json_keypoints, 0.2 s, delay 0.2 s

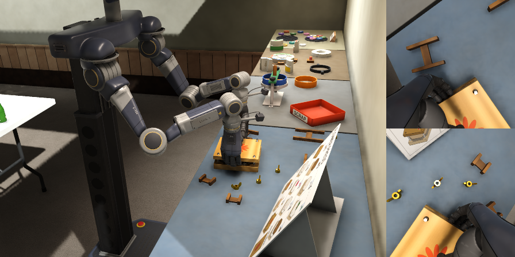R 531 -46 920, -1 68 -73, 4 -73 -68, 59, tips 15 9 124, 21 84 126, 4 84 125, -13 85 122, -27 87 109. L 520 90 922, 12 -67 -73, 9 -73 68, 60, tips 15 -9 125, 21 -84 125, 4 -85 125, -12 -84 122, -27 -87 109. Base. Camera 800 -1313 1658, -30 85 -44, 95 31 -5
{"right": {"points": [531.5, -128.1, 1008.2, 529.4, -17.1, 947.6, 532.3, -75.2, 893.4], "thumb": [15.0, 9.3, 124.5], "index": [21.2, 83.6, 125.9], "middle": [3.9, 84.1, 125.2], "ring": [-13.1, 84.9, 121.6], "little": [-27.3, 86.6, 108.9]}, "left": {"points": [506.0, 171.0, 1010.0, 523.8, 61.4, 949.5, 516.3, 119.6, 894.9], "thumb": [15.0, -9.0, 124.5], "index": [20.8, -83.7, 125.4], "middle": [4.0, -84.6, 125.4], "ring": [-12.1, -84.4, 121.7], "little": [-27.4, -86.9, 109.3]}, "base": [0.0, 0.0, 0.000]}

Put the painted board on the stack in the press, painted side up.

{"right": {"points": [532.8, -141.3, 1011.2, 530.7, -30.3, 950.6, 533.5, -88.6, 896.2], "thumb": [15.1, 9.0, 124.5], "index": [21.2, 83.6, 124.9], "ring": [-12.1, 83.9, 121.6], "little": [-27.4, 86.4, 108.9]}, "left": {"points": [504.6, 183.3, 1012.4, 522.3, 73.7, 951.8, 514.7, 131.8, 897.4], "thumb": [14.9, -8.6, 124.5], "index": [21.3, -84.4, 125.4], "middle": [3.9, -84.8, 125.4], "ring": [-12.0, -84.5, 121.7], "little": [-27.4, -86.7, 109.3]}}
